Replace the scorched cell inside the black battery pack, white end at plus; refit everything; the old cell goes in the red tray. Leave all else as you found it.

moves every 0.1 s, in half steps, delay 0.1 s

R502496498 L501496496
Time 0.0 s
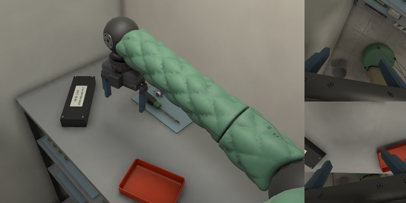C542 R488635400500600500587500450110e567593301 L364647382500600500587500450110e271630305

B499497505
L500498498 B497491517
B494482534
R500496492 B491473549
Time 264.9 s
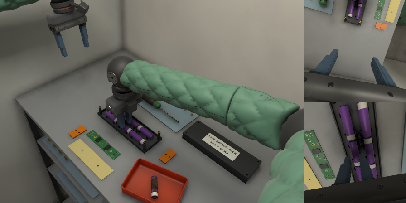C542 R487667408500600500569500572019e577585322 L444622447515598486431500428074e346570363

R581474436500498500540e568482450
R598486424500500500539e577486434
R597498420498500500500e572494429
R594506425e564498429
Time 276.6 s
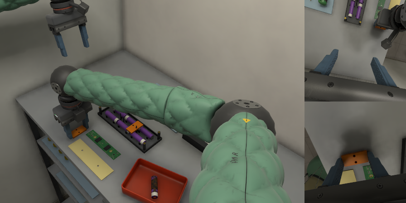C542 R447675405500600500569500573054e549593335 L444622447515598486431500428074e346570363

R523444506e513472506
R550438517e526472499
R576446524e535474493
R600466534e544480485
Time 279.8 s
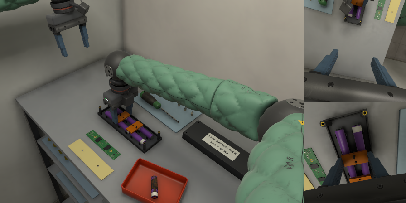C542 R483670419500600500570500572054e568586328 L444622447515598486431500428074e346570363

R500500498500500500510
R500500498500500500509
hold
hold
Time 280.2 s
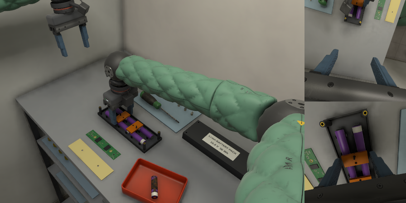C542 R483671419500600500570500572064e568586328 L444622447515598486431500428074e346570363

R501492496
R501488496
R502480498
R500470498
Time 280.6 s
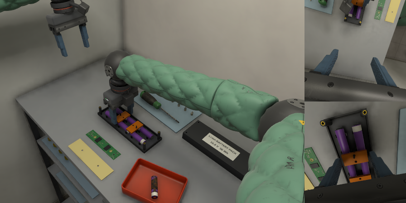C542 R483670419500600500570500572063e568586328 L444622447515598486431500428074e346570363

R494464489
R487466474
R474474450500500500481e502496500
R459484426e504500497
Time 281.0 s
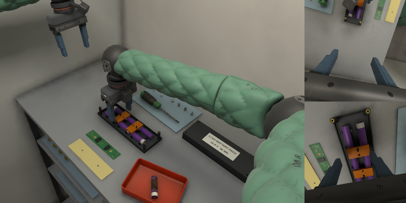C542 R481663416500600500570500572063e570584328 L444622447515598486431500428074e346570363

R451496412500498500500
R450506408
R459512422
R472514448
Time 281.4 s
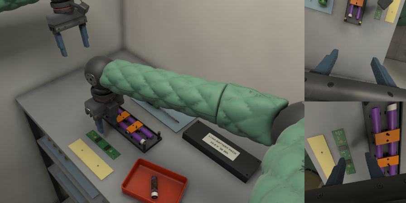C542 R472663398500600501569499572044e573584326 L444622447515598486431500428074e346570363

R484510470
hold
hold
hold
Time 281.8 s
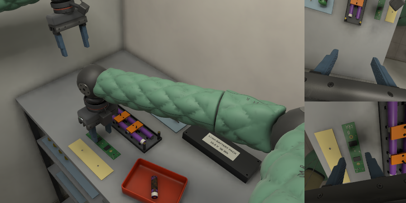C542 R469665393500600500569500572044e573587324 L444622447515598486431500428074e346570363

hold
R500502498
R500510498
R499524496
R500532498
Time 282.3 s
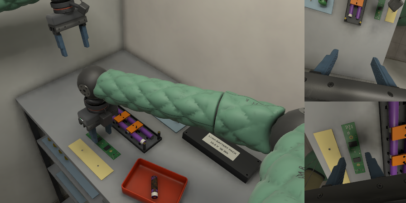C542 R469667393500600500569500572044e573587324 L444622447515598486431500428074e346570363

R502536498e482518503
R502532498
R500522498
R499514496
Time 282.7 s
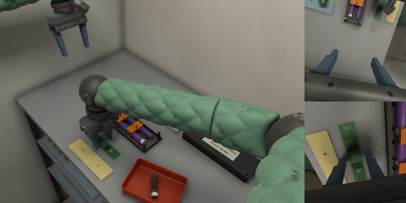C542 R469675393500600500569500572044e572590324 L444622447515598486431500428074e346570363

hold
hold
R502498498500500500483
hold
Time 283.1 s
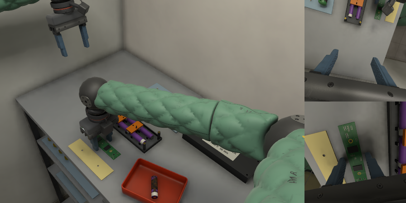C542 R469676393500600500569500572044e571591324 L444622447515598486431500428074e346570363

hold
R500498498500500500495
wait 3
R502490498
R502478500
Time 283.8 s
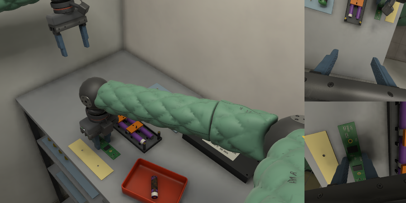C542 R469676393500600500569500572030e571591324 L444622447515598486431500428074e346570363

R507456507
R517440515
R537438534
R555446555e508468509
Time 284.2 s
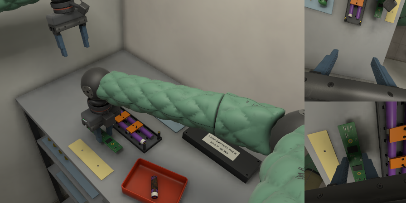C542 R472667396500600500569500572031e573588324 L444622447515598486431500428074e346570363

R570472568500502500500e501478508
R575494573e495490507
R559508554500502500500
R537506536
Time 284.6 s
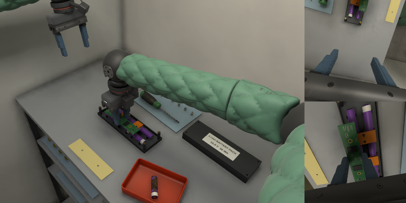C542 R485663410500600499570501572030e576582324 L444622447515598486431500428074e346570363

R517502515
hold
hold
hold
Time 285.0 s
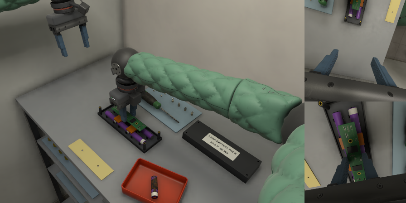C542 R489664413500600500570500572030e576582324 L444622447515598486431500428074e346570363

R500502498
R500506498
R500508498
R500508498
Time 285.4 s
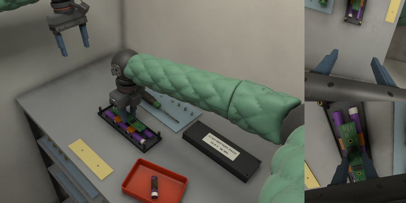C542 R489665413500600500570500572030e576583324 L444622447515598486431500428074e346570363

R500510498
R500514498
R500512498
R500508498
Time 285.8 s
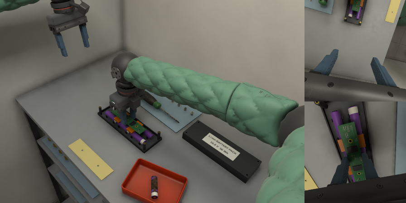C542 R489668413500600500570500572030e575584324 L444622447515598486431500428074e346570363

hold
hold
R500498498500500500510
R500498498500500500509
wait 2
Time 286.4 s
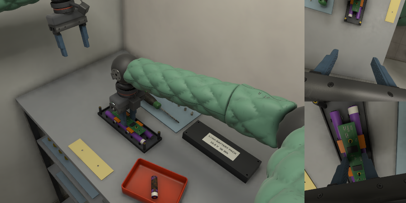C542 R489669413500600500570500572036e575585324 L444622447515598486431500428074e346570363

hold
R499492496
R499486496
R499474496
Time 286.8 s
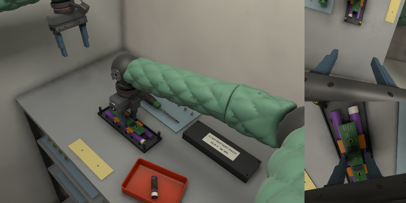C542 R489669413500600500570500572039e575585324 L444622447515598486431500428074e346570363

R497468493
R484468479
R465474458500500500520e493494507
R447484435
